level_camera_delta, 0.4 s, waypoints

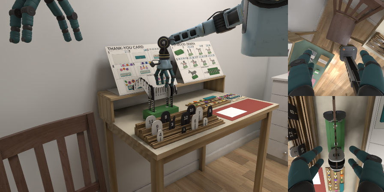R 104 233 1103, -1 100 0, -53 0 85, 64, tips 19 -41 131, 19 40 131, -19 40 132, -19 -41 132. L -205 -20 458, 0 100 0, 45 0 89, 112, tips 19 66 131, 19 -66 131, -19 -66 131, -19 66 131. Base. Camera 427, -1 26 96, 100 4 0

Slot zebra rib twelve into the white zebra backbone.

R525483439495557519501t500500500i500500500m500501500r500499500 L500500499500500500500 B500500500
